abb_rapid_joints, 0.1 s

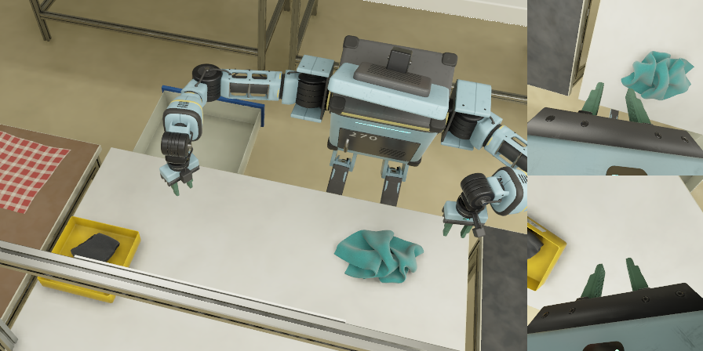R joints 135 81 -102 88 -87 97 -46, 445 -565 1007, 0 0 -100, -80 61 0, 39. L joints 113 59 -70 123 99 -105 73, 409 265 1032, 1 -1 -100, 14 -99 1, 40. Torso joints 419. Base. Camera 1411 -73 2446, -59 -14 -79, -25 97 1
T_ROB_R: MoveAbsJ [134.6,81.0,-101.6,88.3,-87.0,97.3,-45.6], vmax, fine, tool0;
T_ROB_R: g_MoveTo 38.7;
T_ROB_L: MoveAbsJ [113.0,58.6,-70.3,123.1,98.6,-104.8,73.5], vmax, fine, tool0;
T_ROB_L: g_MoveTo 40.3;
Set_torso [419.1];
Set_base [0.0,0.0,0.0];

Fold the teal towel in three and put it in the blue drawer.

T_ROB_R: MoveAbsJ [134.4,80.9,-101.7,87.9,-86.9,97.1,-45.8], vmax, fine, tool0;
T_ROB_L: MoveAbsJ [113.0,58.3,-70.4,122.9,98.6,-104.9,73.6], vmax, fine, tool0;
Set_base [-1.8,4.0,0.0];
